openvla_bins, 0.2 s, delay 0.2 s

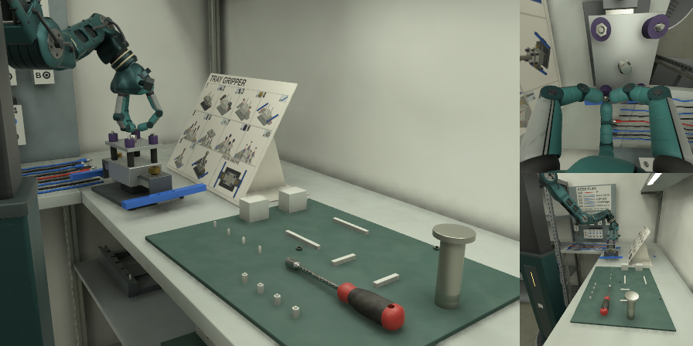R -300 -99 1218, 0 97 25, -99 3 -13, 12, tips 0 -14 135, 12 7 136, -13 7 136. Base. Camera 361, 0 -97 -26

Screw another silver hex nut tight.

128 128 128 129 53 108 22 128 128 129 128 128 128 128 128 128 128 128 128
